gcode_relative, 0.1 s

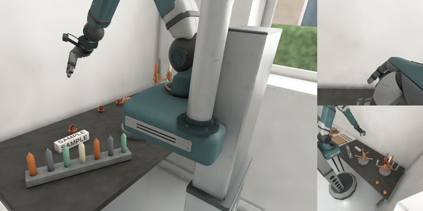R 620 1 1069, 20 34 -92, 86 -52 0, 25, tips 15 19 124, 15 74 125, 6 43 74. Base. Camera -203 561 1342, 49 -78 -40, -83 -55 7

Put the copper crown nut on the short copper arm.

G91 G1 X0.0 Y-0.2 Z-8.2 A0.0 B0.0 C0.0 S25.1
